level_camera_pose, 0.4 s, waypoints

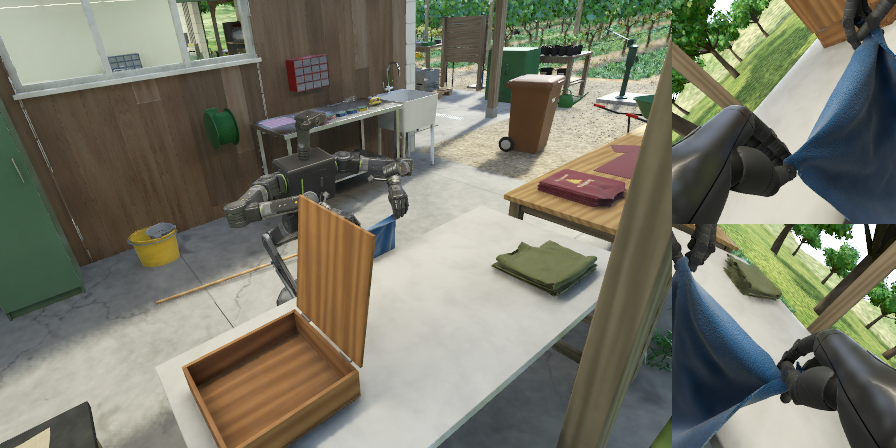R -3 816 1433, 34 93 -14, 86 -36 -35, 0, tips 21 70 111, 21 76 126, 4 41 122, -13 47 122, -27 49 109. L 194 818 1574, 2 94 -35, -4 35 94, 0, tips 14 -39 124, 17 -54 126, 3 -50 126, -12 -47 121, -28 -49 109. Base. Camera 982, -4 47 88, 100 9 0
R499704608534593486586464465000t500500500i500500500m500500500r500500500l500500500 L548705644502594465496535594000t500500500i500500500m500500500r500500500l500500500 B500500500

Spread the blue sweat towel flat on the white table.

R504715601532594487587465465000t498502498i500498500m501498499 L554716636501594466495534594000t505469485i503518493m502509495
